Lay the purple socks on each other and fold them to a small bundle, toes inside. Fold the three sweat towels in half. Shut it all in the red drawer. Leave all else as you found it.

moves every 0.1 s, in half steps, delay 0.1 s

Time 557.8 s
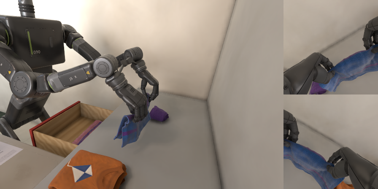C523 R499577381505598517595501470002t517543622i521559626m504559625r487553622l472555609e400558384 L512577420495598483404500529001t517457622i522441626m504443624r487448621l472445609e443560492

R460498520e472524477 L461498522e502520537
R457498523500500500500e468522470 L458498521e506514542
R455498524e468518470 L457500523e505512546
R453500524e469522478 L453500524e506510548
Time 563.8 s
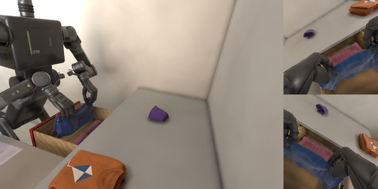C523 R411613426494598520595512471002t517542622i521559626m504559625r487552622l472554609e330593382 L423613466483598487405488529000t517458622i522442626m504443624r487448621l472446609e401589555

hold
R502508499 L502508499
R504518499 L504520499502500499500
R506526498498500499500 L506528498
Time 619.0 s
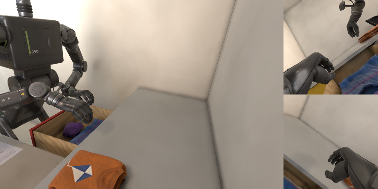C523 R444601401544590504589457486028t515525624i521568625m504568625r488569621l472571609e332584368 L422620472570562464445579528006t515463625i521443625m504442625r487442622l473440609e375584571

R520500495 B490500500
R523498494 B490499500
R527500493 B489499500
R528500490 B488499500
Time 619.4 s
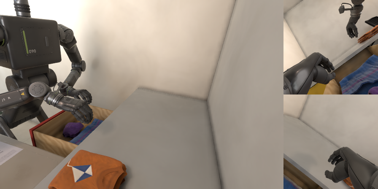C523 R444601401544590504589457486028t515525624i521568625m504568625r488569621l472571609e331584369 L418620473570562464445579528006t515463625i521443625m504442625r487442622l473440609e371584573

R528500490 B487499500
R528498490 B486498500
R531498491 B485498500
R535500490 B485499500
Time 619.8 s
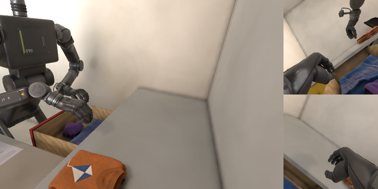C523 R444601401544590504589457486028t515525624i521568625m504568625r488569621l472571609e330584371 L412620475570562464445579528006t515463625i521443625m504442625r487442622l473440609e365584574

R534500488 B484499500
R536500488 B484499500
R537498489 B484499500
R537498489 B483498500
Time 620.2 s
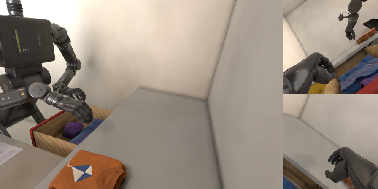C523 R444601401544590504589457486028t515525624i521568625m504568625r488569621l472571609e329583374 L405620477570562464445579528006t515463625i521443625m504442625r487442622l473440609e359584577

R537500489 B483498500
R534500488 B484499500
R536500488 B483499500
R538498489 B483498500
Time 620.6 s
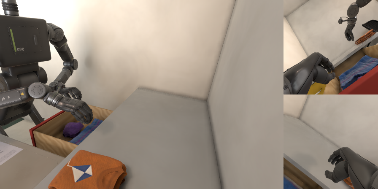C523 R444601401544590504589457486028t515525624i521568625m504568625r488569621l472571609e328582377 L398620479570562464445579528006t515463625i521443625m504442625r487442622l473440609e351584579

R537498489 B484498500
R534498488 B484499500
R534500488e527486499 B484499500
R533500491 B485499500
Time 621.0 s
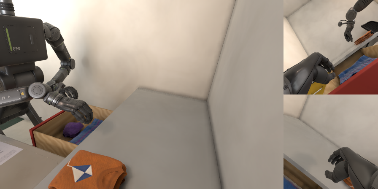C523 R444601401544590504589457486028t515525624i521568625m504568625r488569621l472571609e327580379 L391620482570562464445579528006t515463625i521443625m504442625r487442622l473440609e345584581

R532500489 B486499500
R530502489 B486499500
R530498489 B487498500
R526498491 B488498500
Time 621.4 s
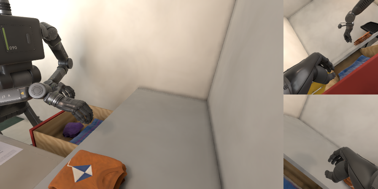C523 R444601401543590504589457486028t515525624i521568625m504568625r488569621l472571609e326578381 L385620483570562464445579528006t515463625i521443625m504442625r487442622l473440609e339584583

R525498491 B488499500
R523500492 B489500500
R521498495 B491499500
R520500495 B492499500
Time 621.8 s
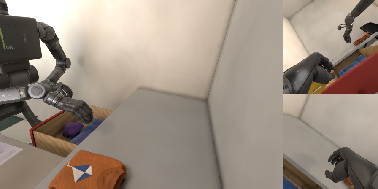C523 R444601401544590504589457486028t515525624i521568625m504568625r488569621l472571609e325577383 L381620485570562464445579528006t515463625i521443625m504442625r487442622l473440609e334584584

R517502494 B492499500
R514500493 B493500500
R511498496 B495500500
R510500499 B496500500
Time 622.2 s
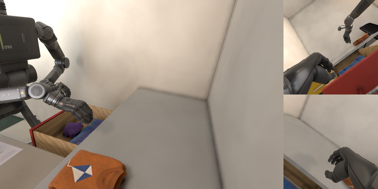C523 R444601401544590504589457486028t515525624i521568625m504568625r488569621l472571609e325576385 L378620486570562464445579528006t515463625i521443625m504442625r487442622l473440609e331584585

R508500499
B499500500
hold
R501500497
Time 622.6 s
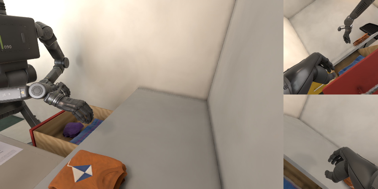C523 R444601401544590504589457486028t515525624i521568625m504568625r488569621l472571609e325576386 L378620486570562464445579528006t515463625i521443625m504442625r487442622l473440609e331584585

hold
hold
L499506498500498500500
L499514498499498498500
L499520496499496498500
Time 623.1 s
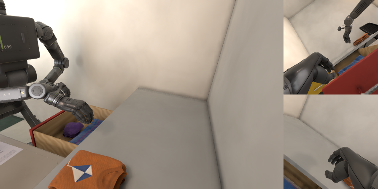C523 R444601401544590504589457486028t515525624i521568625m504568625r488569621l472571609e325576385 L377621486570561464445579528006t515463625i521443625m504442625r487442622l473440609e330584584

L499522498499496498500
L499522496499496498500
L499526496499496498500
L499528498499494498500
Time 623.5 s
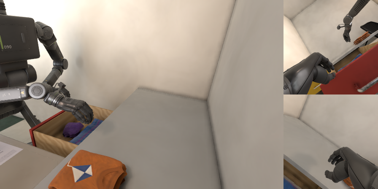C523 R444601401544590504589457486028t515525624i521568625m504568625r488569621l472571609e325576385 L377626485572560466446580526006t515463625i521443625m504442625r487442622l473440609e329587581

L499530498499494498500
L499532496499494498500
L499534496499494498500
L501534497499494496500
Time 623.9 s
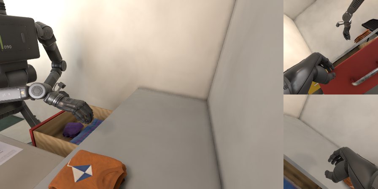C523 R444601401544590504589457486028t515525624i521568625m504568625r488569621l472571609e325576385 L377633485575559469446581523006t515463625i521442625m504442625r487442622l473440609e327590576

L501536497499492496500
L503542497499492496500
L504546494499494496500
L509548495499494496500
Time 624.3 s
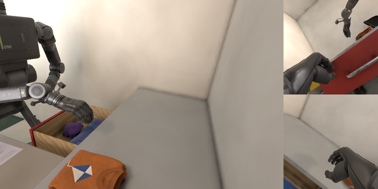C523 R444601401544590504589457486028t515525624i521568625m504568625r488569621l472571609e325576385 L378641484578556471448583519006t515463625i521442625m504442625r487442622l473440609e326593570

L513550494499494496500
L516542490499494496500
L518530490499494496500
L522518490
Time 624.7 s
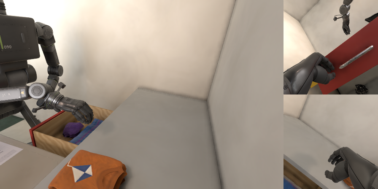C523 R444601401544590504589457486028t515525624i521568625m504568625r488569621l472571609e325576385 L381649483581553474450585516006t515464625i521443625m504442625r487442622l473440609e327597561

L525510491
L531506491
L537506491
L541504490
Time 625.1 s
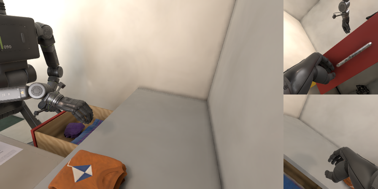C523 R444601401544590504589457486028t515525624i521568625m504568625r488569621l472571609e325576385 L386651481581553474450585516005t515464625i521443625m504444625r487442622l473440609e329598558

L544500487
L546500486m500498501
L549500487
L550500487
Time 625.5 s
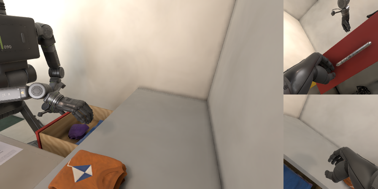C523 R444601401544590504589457486028t515525624i521568625m504568625r488569621l472571609e325576385 L394651479581553475450585516005t515464625i521443625m504444625r487442622l473440609e334598555

L552498486
L554498485i500498501
L556498485
L556498485m500497502
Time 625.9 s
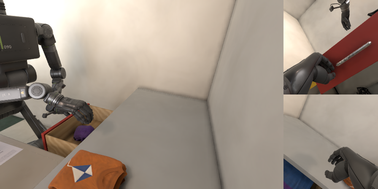C523 R444601401544590504589457486028t515525624i521568625m504568625r488569621l472571609e325576385 L403651476581553474450585516005t515464625i521444625m504444625r487442622l473440609e339599552

L558498484
L560498483
L559498482m500497501
L560498483i500497501
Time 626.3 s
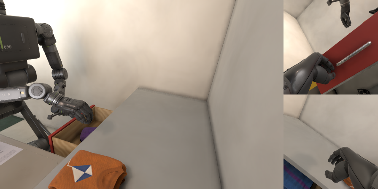C523 R444601401544590504589457486028t515525624i521568625m504568625r488569621l472571609e325576385 L414651472581553475450585516005t515464625i521443625m504443626r487442622l473440609e344599547

L560498483
L560498483
L560498483
L560498483
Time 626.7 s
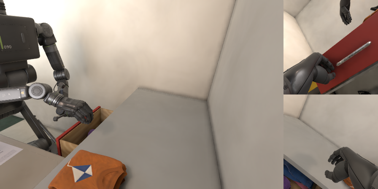C523 R444601401544590504589457486028t515525624i521568625m504568625r488569621l472571609e325576385 L425652469581553474450585516006t515464625i521443626m504443626r487442622l473440609e351598541

L558498484
L555498483i501497500
L555496483
L554496484
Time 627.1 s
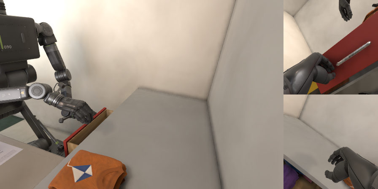C523 R444601401544590504589457486028t515525624i521568625m504568625r488569621l472571609e325576385 L435652466581553475450585516006t515464625i521442625m504443626r487442622l473440609e357596534

L552498486
L548498485m499497500
L544498487i500498501
L542496487
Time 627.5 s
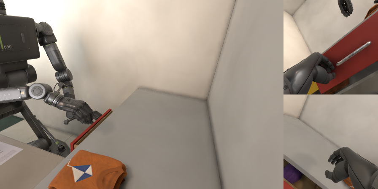C523 R444601401544590504589457486028t515525624i521568625m504568625r488569621l472571609e325576385 L444652463581553475450585516006t515464625i521442625m504442625r487442622l473440609e362593526

L539496491
L528496495i500498501m500498501
hold
Li499498501
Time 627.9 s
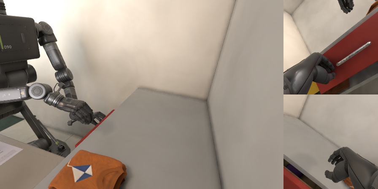C523 R444601400544590504589457486028t515525624i521568625m504568625r488569621l472571609e325576385 L449652461581553475449585516006t515464625i521443626m504442625r487442622l473440609e365591520

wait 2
Li500498500
Lm501499501
hold
L503498501
L506498498
L509498497i501499501
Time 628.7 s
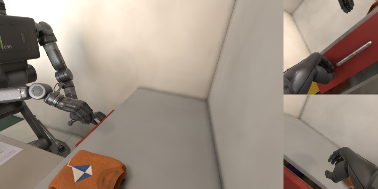C523 R444601401544590504589457486028t515525624i521568625m504568625r488569621l472571609e325576385 L450651461581553475450585516006t515464625i521442625m505443625r487442622l473440609e365591519

L511498496
L513498495m499498501
L513498495
L511498496i500498500
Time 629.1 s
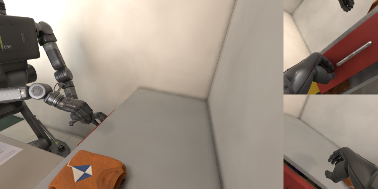C523 R444601401544590504589457486028t515525624i521568625m504568625r488569621l472571609e325576385 L452651460581553475450585516006t515464625i521443626m504442626r487442622l473440609e367589515

L512498498m500499501
L510498499
L508496499e505484465
L506496500e502488476
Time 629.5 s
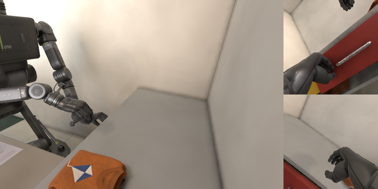C523 R444601401544590504589457486028t515525624i521568625m504568625r488569621l472571609e325575385 L453652460581553475450585516006t515464625i521442625m504443626r487442622l473440609e367587509

L508494499e504494488
L506494500
L506492500
L506492500m500496501e503496497
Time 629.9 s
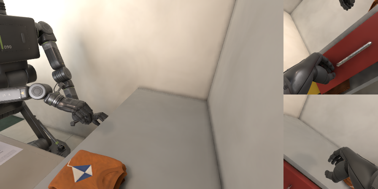C523 R444601401544590504589457486028t515525624i521568625m504568625r488569621l472571609e325576385 L454651460581553475449585516005t515464625i521443625m504444625r487442622l473440609e368586508

L507492502e503494490
L506492500e503494490
L506492500i500497501m499495501e504498501
L506492500e504500501
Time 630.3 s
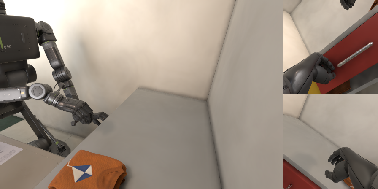C523 R444601400544590504589457486028t515525624i521568625m504568625r488569621l472571609e325575386 L455650459581553475449585516005t515464625i521443625m504444625r487442622l473440609e368585507

L506492500e506500500
L507492502499500498500i500497501e506498500
L509492501m500496501
L509492501
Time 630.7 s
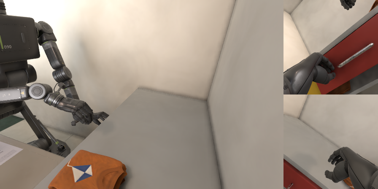C523 R444601401544590504589457486028t515525624i521568625m504568625r488569621l472571609e325576386 L456650459581553474450585516006t515464625i521442625m504442625r487442622l473440609e369585507

L506494500
L504496501i500500501m500499500
L503494501i500502500m500502500
L503494501m500503500
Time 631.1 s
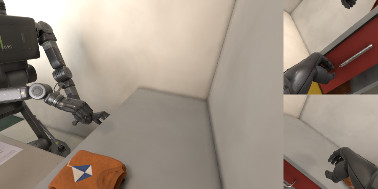C523 R444601401544590504589457486028t515525624i521568625m504568625r488569621l472571609e325575385 L458649459581553475450585516008t515464625i521441627m504440626r487442622l473440609e369584506

L503494501502502499500i500502499
L504494501
L504494501
L503494501
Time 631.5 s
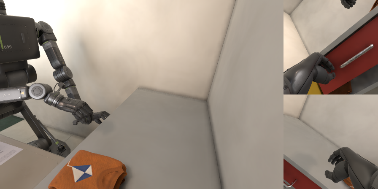C523 R444601401544590504589457486028t515525624i521568625m504568625r488569621l472571609e325576385 L459648459581552474450585517006t515464625i521443626m504442626r487442622l473440609e370584507

hold
hold
hold
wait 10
R497498503t500499500i500501500m500501500r500502500l500501500 L492498503t500501500i500499500m500499500r500499500l500499500e498514530
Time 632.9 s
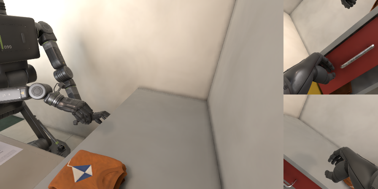C523 R444601401544590504589457486028t515525624i521568625m504568625r488569621l472571609e325576385 L459648459581552474450585517006t515464625i521443626m504442626r487442622l473440609e370585507

R493496505t500498500i500503500m500503500r500503500l500503500 L487498505t500502500i500498500m500498500r500498500l500497500e496524561
R491496505t500497500 L482496510499498503500e492528568
R489496506 L477494508499500503500t500502500i500498500r500498500
R489496506t500497500i500503500m500503500r500503500l500503500 L475494509501500502500t500503500i500497500m500498500r500497500l500498500
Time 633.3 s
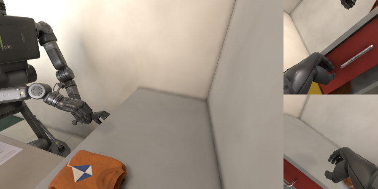C523 R443601401544590504589457486033t515523624i521571625m504571625r488571621l472573609e324576385 L456648460581553475449585516009t515465625i521441626m504440626r487440622l473438609e369589519

R489498506i500502500m500502500r500502500l500502500 L475494509501500502500t500502500i500498500r500498500
R489496506500502500500t500496500i500504500m500504500r500504500l500504500 L474494509501500504500t500503500i500497500m500497500r500497500l500497500
R487496506t500498500i500502500m500502500r500502500l500502500 L474494509l500498500
R486494507t500495500i500505500m500505500r500505500l500505500 L472492512501500502500t500504500i500496500m500496500r500496500l499496500
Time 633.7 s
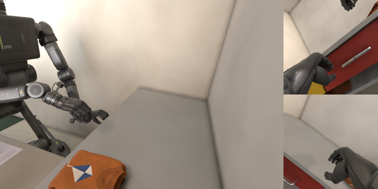C523 R441601402544590503589457485040t515520624i521574625m504574625r488575621l472577609e322577385 L451647461580555475448583517015t515468625i521438626m504438626r487438622l473435609e365592528

R486496507t500498500i500502500m500502500r500502500l500502500 L470492511499502503500t500502500i500498500m500499500r500499500l499499500
R485496505t500493500i500506500m500506500r500506500l500506500 L468490511499502504500t500505500i500495500m500495500r500496500l500496500
R486496507t501498500i500501500m500501500r500501500l500501500 L468490511t500502500i500499500m500499500r500499500l500499500
R486494507t501493500i500506500m500506500r500506500l501505500 L468488511501500504500t500506500i500494500m500494500r500494500l500494500
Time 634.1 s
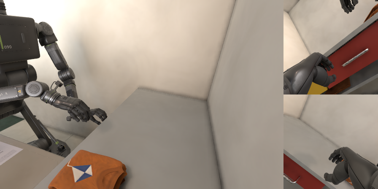C523 R439601403544590503589457485049t514515625i521579625m504579625r488579621l472582609e320578385 L445646463578557475446582518023t515472625i521434626m504434626r487434622l472432609e362594536

R484496508500502500500t500498500i500501500m500501500r500502500l500501500 L466490512502500506500t500501500i500499500m500499500r500498500l500498500
R483496506t500493500i500507500m500507500r500507500l500507500 L466488512502500506500t500506500i500494500m500493500r500493500l500493500
R484496508t500499500i500502500m500502500r500502500l500502500 L467486514502500506500t500501500i500499500m500499500r500499500l500499500
R484496508t500494500i500507500m500507500r500507500l501504500 L467484514502502506500t500507500i500494500m500494500r500494500l500494500
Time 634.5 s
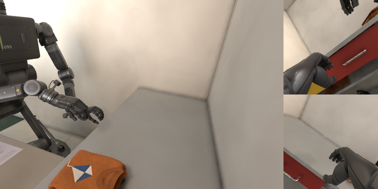C523 R436600404544590503589457484058t515510625i521583626m504583626r488584621l472587610e318579385 L439644465576560475443580519031t515476625i521430626m504430626r487429622l473427609e357596543

R484496508t500498500i500502500m500502500r500502500l500501500 L467482514503502508500t500501500i500499500m500499500r500499500l500499500
R484496508t500493500i500507500m500507500r500507500l500507498 L469480513503502508500t500506500i500494500m500494500r500494500l500494500
R486496507500502500500t500497500i500502500m500502500r500502500l500503499 L469480513503502508500t500501500i500499500m501499500r500499500l500499500
R486496507t500492500i500507500m500507500r500507500l500506498 L468478511503502508500t500506500i500494500m501494500r500494500l500494500
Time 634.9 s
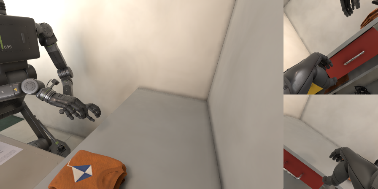C523 R433600406544590503589457484069t515505625i521589626m504589626r487590622l473591609e315581385 L432641468572565476439576521040t515480625i521426626m503425626r487425622l473423609e352596551

R486496507t500497500i500503500m500503500r500502500l500502499 L470478512502500506500t500501500i500499500m500499500r500499500l500499500
R486496507t500492500i500508500m500508500r500508500l499506497 L470476512502500506500t500506500i500494500m500494500r500494500l500494500
R485496505t500497500i500503500m500503500r500503500l500503499 L472478512502502506500t500501500i500499500m500499500r500499500l500499500
R487496505t500492500i500507500m500508500r500508500l499507497 L474476511500502506500t500507500i500494500m500494500r500494500l500495500
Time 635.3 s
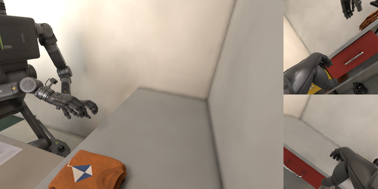C523 R430599407544590503589457483082t515498625i521596626m504595626r487596622l473593608e313582385 L426637471569568476436573523048t515484625i521421626m504421626r487421622l472418610e348596557

R487498505t500497500i500503500m500504500r500504500 L476478510502500506500t500502500i500499500m500499500r500499500l500500499
R489498506t500494499i500506499m500506499r500506500l499506497 L476478510502500506500t500507500i500494500m500494500r500494500l500494500
R489498506500502500500m500503500 L477478508502502506500t501501500i500499500m500499500r500499500l500499500
R491496505t500496499i500504499m500504500r500504500l500504498 L480480509502502506500t501507500i500493500m500493500r500493500l501496500
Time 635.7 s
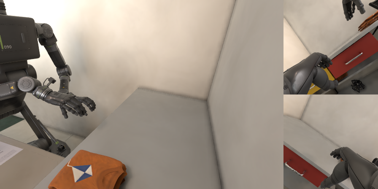C523 R428599408544590502589457483094t515492624i522601625m504601625r487602622l472601604e312582385 L421633472566571477433570524057t514489625i521417626m504417626r487416622l472413610e345595562

R491498505t500498500i500501500m500502500r500502500l500502499 L482482508t500502500i500498500m500498500r500498500l500499500
R492498503t500497499i500503499m500503500r500503500l500503498 L486482507501500504500t500507500i500493500m500493500r500493500l500493498
R492498503 L487484506501500504500t500511500i500489500m500489500r500490500l499490496
L493490505t500516499i500488500m500484499r500484500l500491496
